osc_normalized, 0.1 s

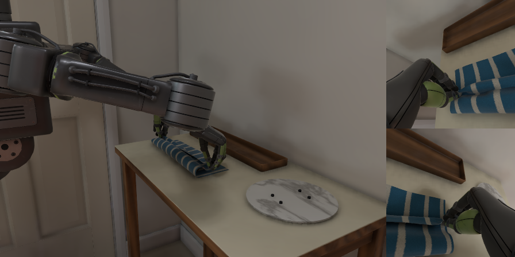R 519 -125 31, 0 1 -100, 93 -38 0, 0, tips 13 43 125, 21 51 126, 5 50 126, -13 47 122, -27 49 109. L 500 201 36, 2 0 -100, -93 -37 -2, 0, tips 15 -40 125, 21 -52 126, 4 -50 126, -13 -47 122, -27 -49 109. Base. Camera 44 -886 396, 46 84 -28, 88 -48 0

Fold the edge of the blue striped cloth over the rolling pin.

[0.019, -0.001, -0.020, 0.000, 0.000, 0.000, 1.00, -0.006, -0.081, 0.019, 0.006, 0.063, 0.019, -0.006, 0.056, 0.019, 0.000, 0.038, 0.000, 0.000, 0.031, 0.000, 0.015, -0.002, -0.013, 0.000, 0.000, 0.000, 1.00, -0.006, 0.075, 0.013, 0.006, -0.075, 0.013, 0.000, -0.044, 0.000, 0.000, -0.044, 0.000, 0.000, -0.044, 0.000, 0.000, 0.000, 0.000]
